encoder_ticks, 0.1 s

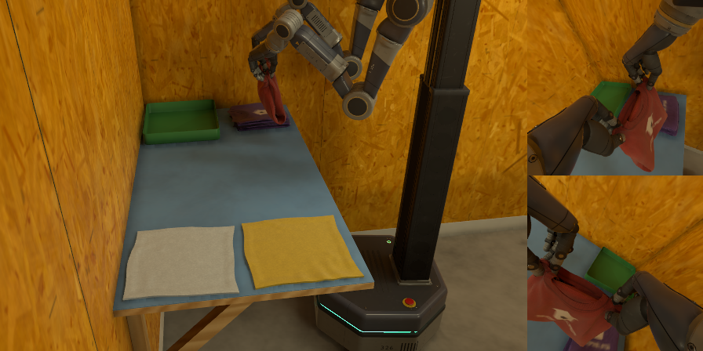R joints -4 19 1 118 2 -100 0, 465 -163 1059, 0 4 -100, 100 8 1, 2, tips 16 29 124, 21 47 124, 7 45 125, -13 47 122, -28 49 109. L joints -25 24 7 105 21 -92 -3, 452 -28 1058, -11 -28 -95, -83 55 -6, 1, tips 17 -33 124, 22 -50 126, 2 -47 125, -13 -47 122, -27 -49 110. Torso joints 700. Base. Camera 432 1510 1564, 2 -87 -50, -100 -2 -1
2002,2269,2058,3389,2074,913,2051,2,16,29,124,21,47,124,7,45,125,-13,47,122,-28,49,109,1762,2325,2132,3246,2286,1003,2015,1,17,-33,124,22,-50,126,2,-47,125,-13,-47,122,-27,-49,110,700,0,0,2048

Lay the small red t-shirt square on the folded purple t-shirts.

2036,2260,2077,3403,2085,906,2011,0,19,60,111,19,29,116,5,38,120,-13,47,122,-28,49,109,1724,2323,2112,3242,2257,1032,2065,0,19,-66,109,19,-30,116,5,-39,120,-13,-48,122,-27,-49,110,700,0,0,2048
